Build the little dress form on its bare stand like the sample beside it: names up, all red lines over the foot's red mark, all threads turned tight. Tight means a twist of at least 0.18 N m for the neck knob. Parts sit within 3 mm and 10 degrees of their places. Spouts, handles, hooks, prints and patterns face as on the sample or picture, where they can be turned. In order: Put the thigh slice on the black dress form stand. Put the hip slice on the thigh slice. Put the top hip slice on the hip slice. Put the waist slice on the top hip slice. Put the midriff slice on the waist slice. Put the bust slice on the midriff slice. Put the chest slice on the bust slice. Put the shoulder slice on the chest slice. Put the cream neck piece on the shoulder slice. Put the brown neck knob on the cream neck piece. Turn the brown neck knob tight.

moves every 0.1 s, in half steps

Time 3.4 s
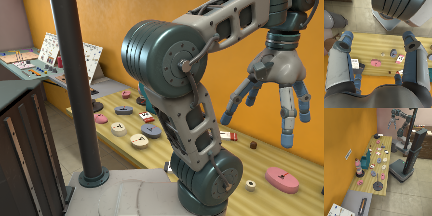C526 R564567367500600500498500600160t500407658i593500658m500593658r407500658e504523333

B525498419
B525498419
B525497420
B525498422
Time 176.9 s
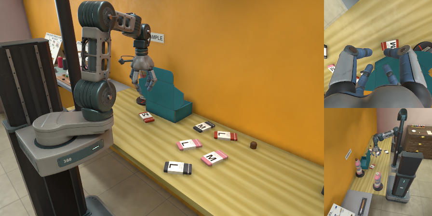C526 R480606519500600500551500586049t500466657i534500657m500534657r466500657e451519457

B570501506
B569501506
B568500505
B566500504
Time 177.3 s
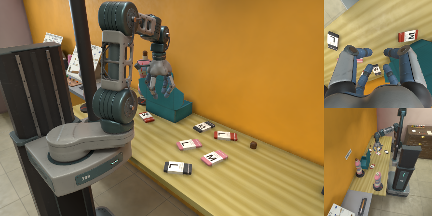C526 R501606499500600500549500587049t500466657i534500657m500534657r466500657e472519436

B563500505
B560500506
B556500505
B552500505
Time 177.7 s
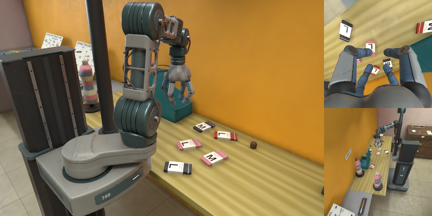C526 R517606483500600500548500588049t500466657i534500657m500534657r466500657e492519418

B547500504
B542500504
B537500504
B531500503
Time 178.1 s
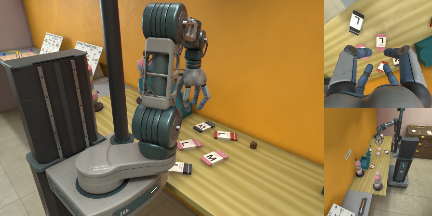C526 R533606469500600500547500588049t500466657i534500657m500534657r466500657e506519405

B524500502
B517500501
B510500501
hold
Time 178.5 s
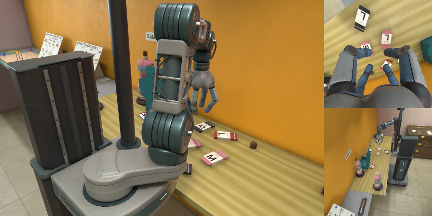C526 R538606463500600500546500589049t500466657i534500657m500534657r466500657e512519400

hold
hold
hold
hold
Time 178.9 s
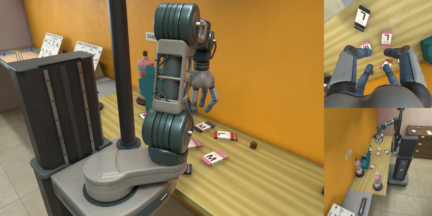C526 R538606464500600500546500589049t500466657i534500657m500534657r466500657e512519400

hold
R514506500500498500500
R532514499500494500500
R554524503500488500500
